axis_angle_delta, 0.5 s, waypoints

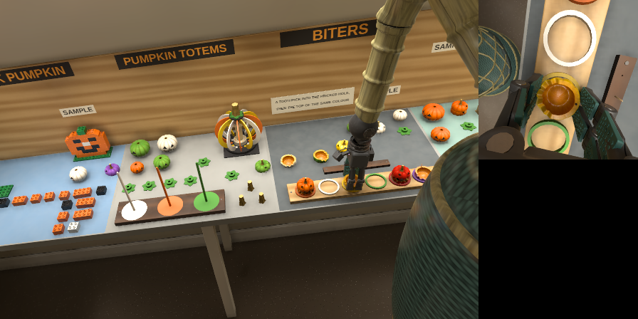R 562 -228 45, 4 5 -100, 79 -61 0, 57. Base. Camera -64 557 1054, 65 -37 -67, -58 -81 -12

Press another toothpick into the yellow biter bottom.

position: 0.0 -0.1 -0.4; gripper: 7.2
base: 0.0 0.0 0.0
